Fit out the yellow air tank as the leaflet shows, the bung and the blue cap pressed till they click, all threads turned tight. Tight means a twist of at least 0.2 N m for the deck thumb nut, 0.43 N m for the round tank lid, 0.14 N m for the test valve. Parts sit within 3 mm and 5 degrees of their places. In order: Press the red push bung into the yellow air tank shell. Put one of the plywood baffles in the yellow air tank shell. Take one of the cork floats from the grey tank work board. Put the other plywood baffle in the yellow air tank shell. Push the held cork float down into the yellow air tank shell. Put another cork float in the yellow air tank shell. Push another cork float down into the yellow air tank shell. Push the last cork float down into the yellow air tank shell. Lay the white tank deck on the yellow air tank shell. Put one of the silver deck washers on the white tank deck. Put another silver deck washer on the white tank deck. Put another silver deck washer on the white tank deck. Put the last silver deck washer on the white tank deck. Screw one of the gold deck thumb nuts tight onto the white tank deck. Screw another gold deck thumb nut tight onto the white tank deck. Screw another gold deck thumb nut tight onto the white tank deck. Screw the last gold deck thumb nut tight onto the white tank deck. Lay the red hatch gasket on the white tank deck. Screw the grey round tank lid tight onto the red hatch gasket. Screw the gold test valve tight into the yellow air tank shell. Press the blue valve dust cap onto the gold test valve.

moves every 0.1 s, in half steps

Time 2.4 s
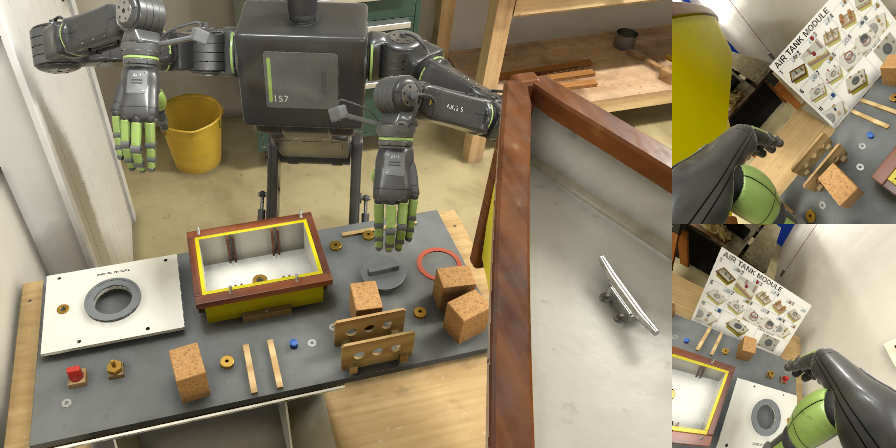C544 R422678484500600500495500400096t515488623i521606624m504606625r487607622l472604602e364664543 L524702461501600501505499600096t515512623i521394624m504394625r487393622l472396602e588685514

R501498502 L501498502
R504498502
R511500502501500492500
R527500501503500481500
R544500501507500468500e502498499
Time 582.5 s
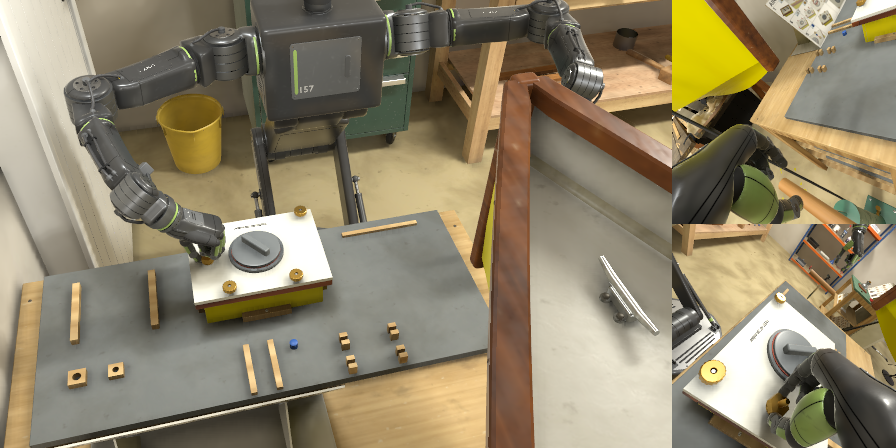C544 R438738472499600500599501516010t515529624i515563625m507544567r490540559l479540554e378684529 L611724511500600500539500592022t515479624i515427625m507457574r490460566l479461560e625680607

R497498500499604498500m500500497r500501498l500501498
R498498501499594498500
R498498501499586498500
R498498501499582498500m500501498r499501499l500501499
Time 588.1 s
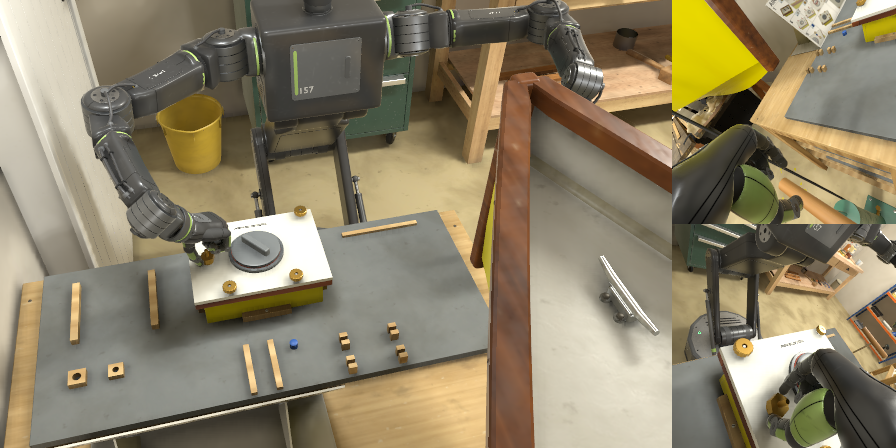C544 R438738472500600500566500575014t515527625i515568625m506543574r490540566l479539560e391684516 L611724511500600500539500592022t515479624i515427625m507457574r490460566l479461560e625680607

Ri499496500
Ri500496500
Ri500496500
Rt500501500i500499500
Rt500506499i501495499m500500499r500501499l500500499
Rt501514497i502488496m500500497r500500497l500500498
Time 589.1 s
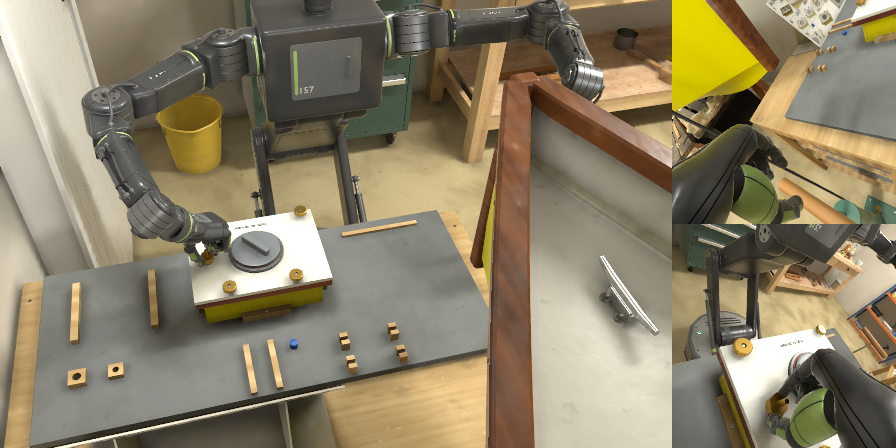C544 R439738472500600500566500575010t515529624i515563625m506543569r490540562l479540556e392684516 L611724511500600500539500592022t515479624i515427625m507457574r490460566l479461560e625680606

Rm500500497r500500497l500500498
Rm500500497r500500497l500500498
R498498501500514500500
R498498501500536500500m500500497r500501498l500501498e476494522
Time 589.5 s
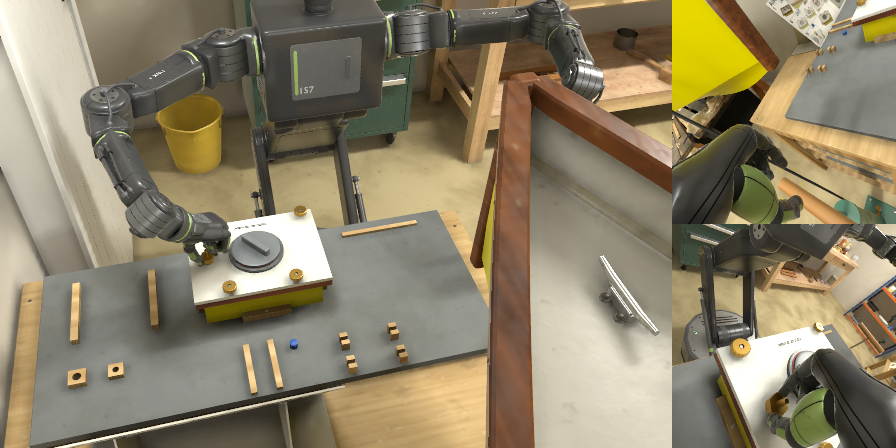C544 R439738472499600500571500570010t515529624i515563625m506543566r491540559l479540553e391684516 L611724511500600500539500592022t515479624i515427625m507457574r490460566l479461560e625680606

R497500502499562498500
R497500502499588498500
R496498501500606500500m500501498r499501499l500501499
R496498501500610500500e437500578
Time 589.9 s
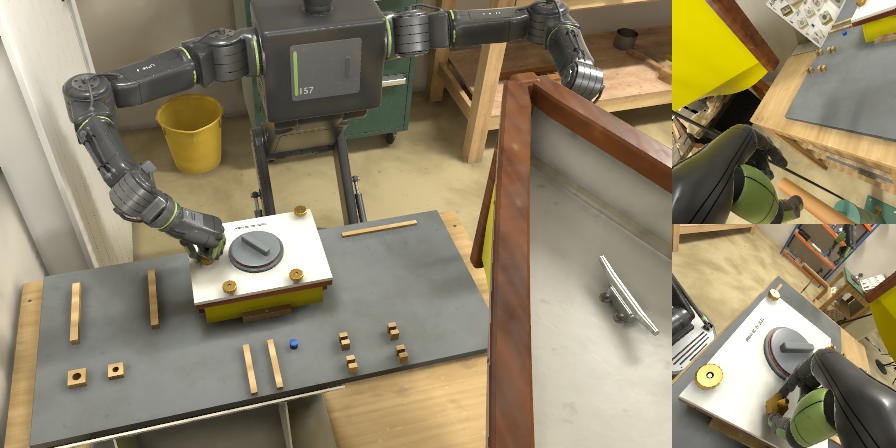C544 R438738472499600500600501510010t514529624i515563625m506544563r490541557l479541552e379684528 L611724511500600500539500592022t515479624i515427625m507457574r490460566l479461560e625680607

R497500502499604498500
R497500502499596498500m500501500r500501499
R497498502499588498500
R497500502499582498500
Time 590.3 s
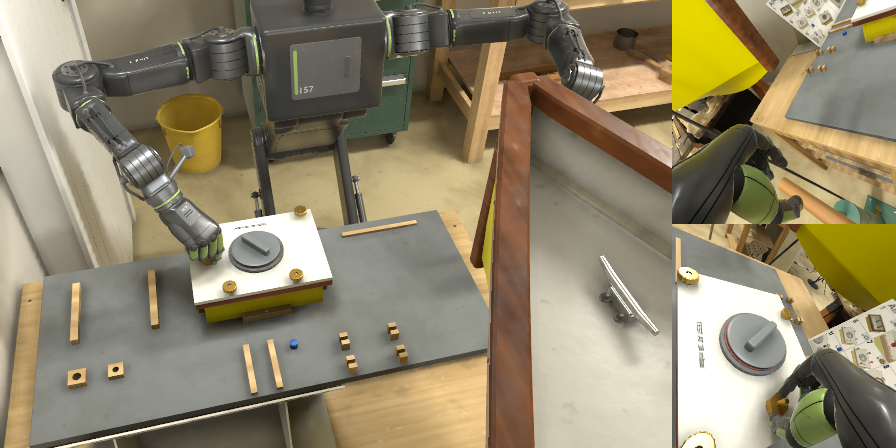C544 R438738472500600500582500443010t514529624i515563625m506545563r490542556l478541551e370684541 L611724511500600500539500592022t515479624i515427625m507457574r490460566l479461560e625680606

R498500504500582500500
R498500504500580500500
R500500503500580500500
R500500503498582501500e511492480
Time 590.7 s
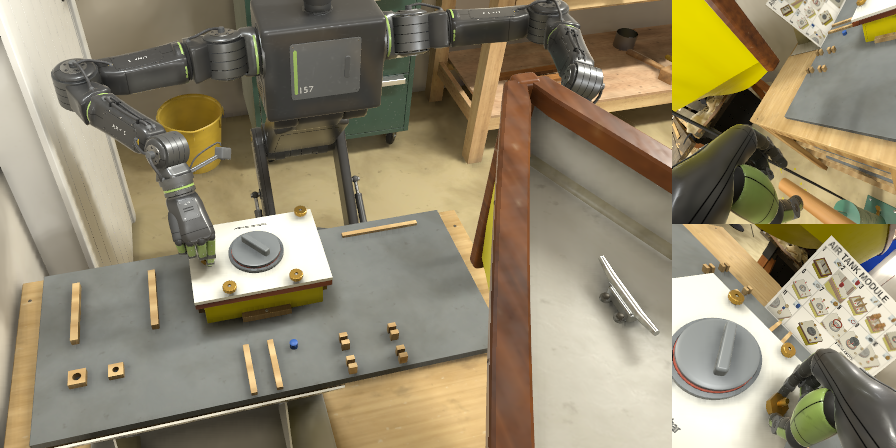C544 R438738472500600501543500410010t514529624i515563625m506545563r490542556l478541551e369685543 L611724511500600500539500592022t515479624i515427625m507457574r490460566l479461560e625680606

R500500503498588501500
R500500503500596500500
R500500503500604500500
R500500503501610502500t504519494r500501499e564482414
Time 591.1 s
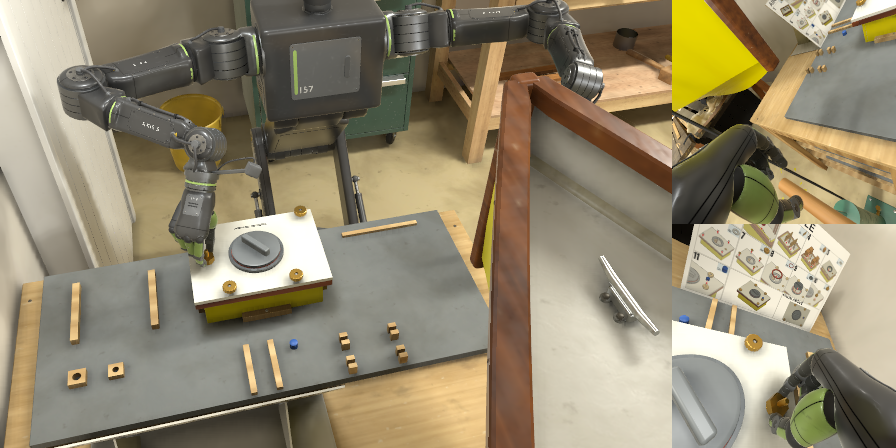C544 R438738472501600499464500407010t514529624i515563625m506545563r490542556l478541551e376682532 L611724511500600500539500592022t515479624i515427625m507457574r490460566l479461560e625680606

R500500503501610502500
R500500503501612502500e579488421
R501500502501612502500e583474430
R501500502502610503500e587450442
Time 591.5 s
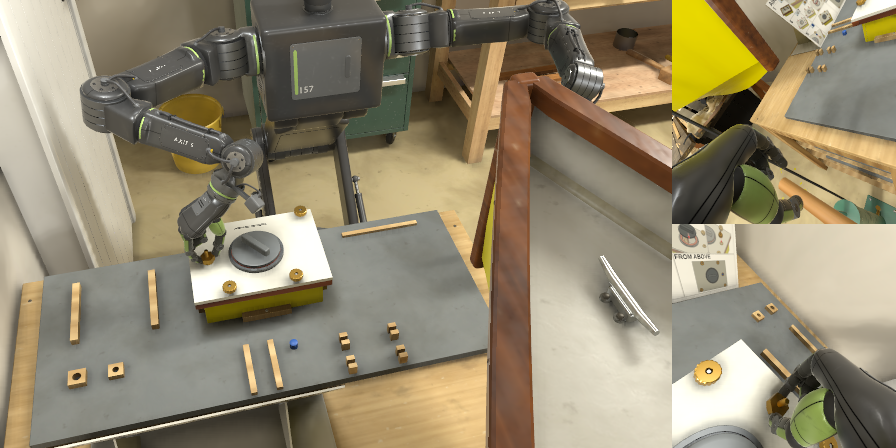C544 R438738473501600499407501463010t514529624i515563625m506545563r490543556l478541551e392678516 L611724511500600500539500592022t515479624i515427625m507457574r490460566l479461560e625680606

R501500502502602503500e578442458
R500498503501588502500e559456473
R498498501502562499500t503512497i502488497e540472484
R498498501502530499500t500502500i500498500
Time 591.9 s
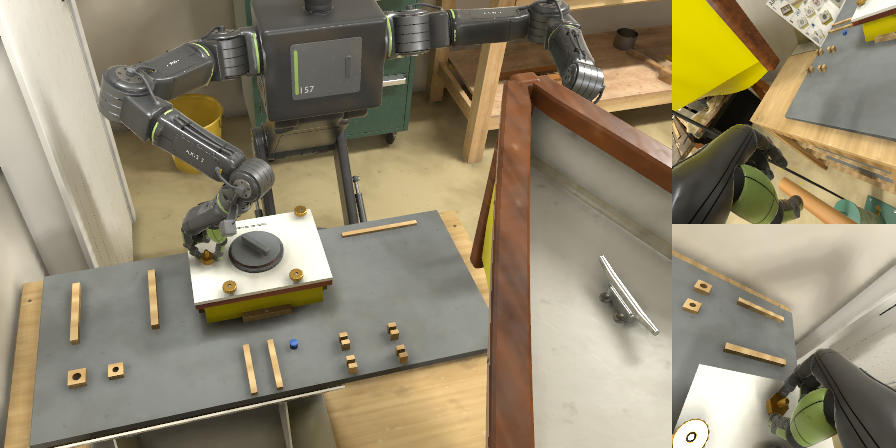C544 R438738473500600499402500518011t514529624i515564625m506545563r490543556l478541551e404669510 L611724511500600500539500592022t515479624i515427625m507457574r490460566l479461560e625680606

R498498501500508500500t500498500i500501500
Rt500496500i500503500
Rt500494500i500507500m500500502r500499501l500499501
Rt501494500i500507500m500501504r500499502l500499504
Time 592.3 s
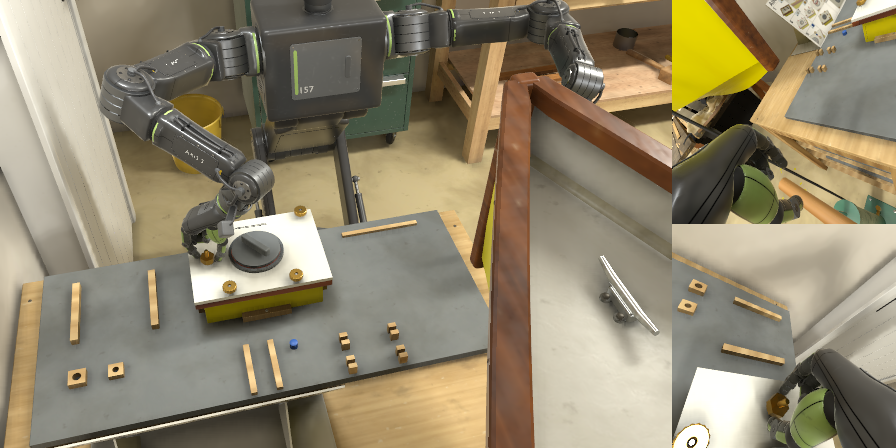C544 R438738473500600499402500519019t514523624i515570626m506545564r490542557l478541552e405669510 L611724511500600500539500592022t515479624i515427625m507457574r490460566l479461560e625680607

Rt501497500i500504500m500498507r500498506l500499503
Rm500498508r500499504l501499506
R498498501500494500500m500499506
R498498501500480500500m500500502r500500502l501499504
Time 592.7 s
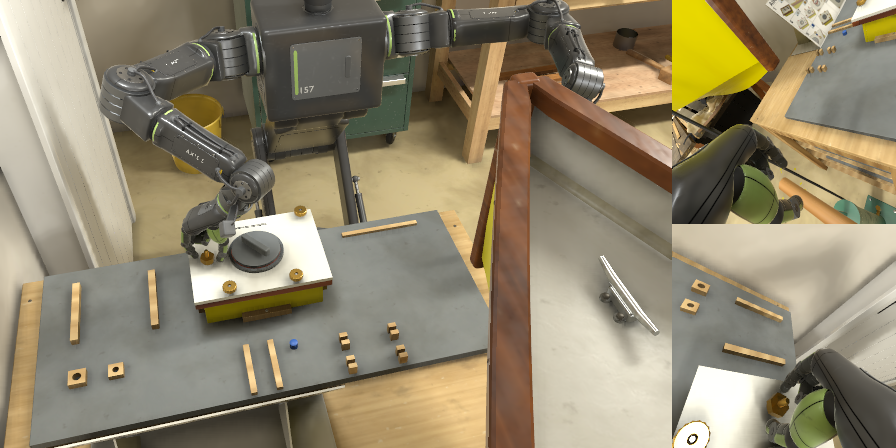C544 R438738473500600499401500516021t515522624i515572626m506544572r490541561l479539558e405668510 L611724511500600500539500592022t515479624i515427625m507457574r490460566l479461560e625680607

R497498502500460500500m500500502l500500502
R497498502500440500500r500500502l500500501
R496498501500422500500r500500502e464490525
R496500501500406500500r500500502
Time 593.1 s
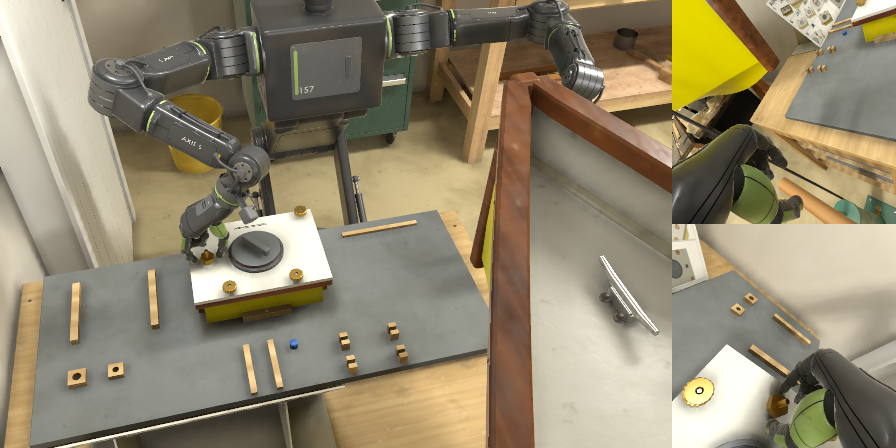C544 R438738472500600500406500466021t515522624i515572626m506543574r490541564l479539559e399667514 L611724511499600500539500592022t515479624i515427625m507457574r490460566l479461560e625680607

R497500500500392500500r500500502
R498500501500388500500
R498498501500388500500
R498498501500390500500
